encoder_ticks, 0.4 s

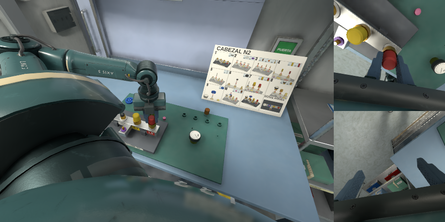R joints 116 56 -94 121 -68 98 -114, 358 -214 330, 0 0 -100, 0 100 0, 110. L joints 84 93 -100 130 -100 78 88, 294 375 130, -1 1 -100, 77 -64 -1, 27. Torso joints 493. Base. Head 47 46. Camera 84 59 562, 47 51 -72, 73 -68 0
3367,2690,984,3427,1271,3162,749,110,3003,3107,914,3530,908,2939,3055,27,493,0,0,2048,2585,2569

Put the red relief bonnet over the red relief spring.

3367,2691,984,3428,1271,3162,749,110,2992,3106,907,3526,899,2924,3054,16,493,0,0,2048,2584,2569
